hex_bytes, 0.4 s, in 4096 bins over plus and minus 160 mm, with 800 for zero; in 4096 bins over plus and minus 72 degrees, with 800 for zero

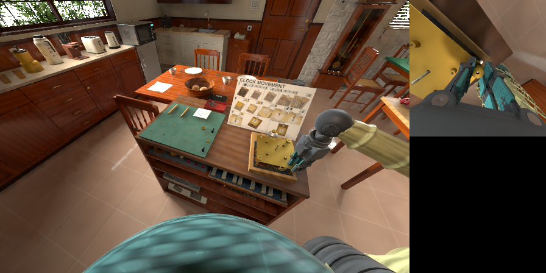R 393 503 323, 0 100 0, 15 0 -99, 20. Base. Camera 607, 0 71 70, 100 0 0

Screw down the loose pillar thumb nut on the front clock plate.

8008008078067F8CFDE57800800800
